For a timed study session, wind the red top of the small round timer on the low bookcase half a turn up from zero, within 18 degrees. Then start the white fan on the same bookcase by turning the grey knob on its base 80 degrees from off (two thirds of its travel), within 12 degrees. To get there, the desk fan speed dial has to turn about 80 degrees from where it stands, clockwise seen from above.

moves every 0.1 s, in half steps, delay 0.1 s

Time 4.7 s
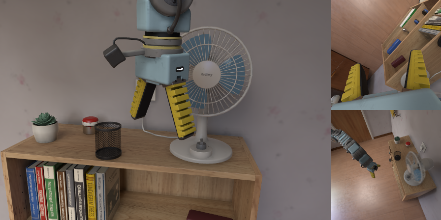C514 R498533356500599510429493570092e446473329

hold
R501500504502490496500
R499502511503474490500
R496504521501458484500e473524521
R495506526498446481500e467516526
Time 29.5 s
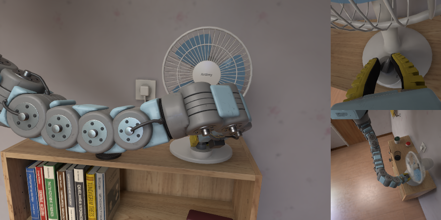C514 R530568429485560579598499519026e485539366

R503502500501536502500
R503502500502536503500
R502502499502536503500
R502502499501536502500
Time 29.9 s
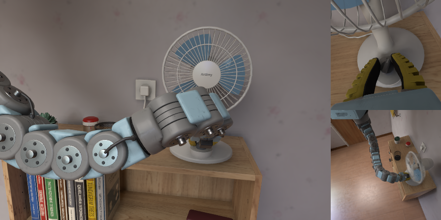C514 R531568429508560580600499491026e475549362

R502502499501534502500e460516488
R502502499501534502500
R502502499501536502500
R500502497501536502500
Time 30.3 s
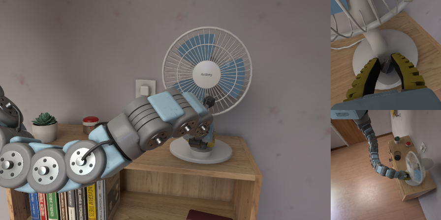C514 R532568429529559575593499464026e465554359

R500502497501536502500
R500502497501536502500
R500502497500534503500
R500502497501534502500
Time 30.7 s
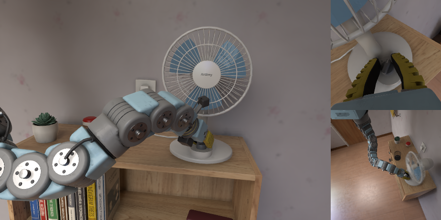C514 R532568429549559564579499439026e457555359

R499502498501532502500
R499502498501528502500
R497502500501518502500
R497502500501510502524
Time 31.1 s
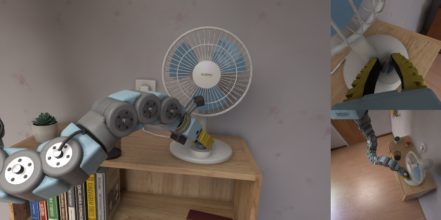C514 R533568428563559550563499422026e453554361

hold
hold
hold
R500498500500500500505
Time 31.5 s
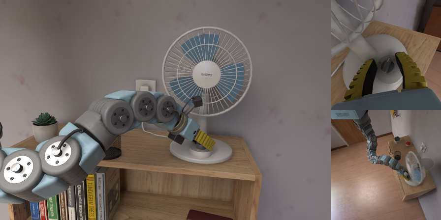C514 R532568428565559548559500419048e453554362

R491492492
R480484480502500499508
R468480462504502499500
R461476446509502498509
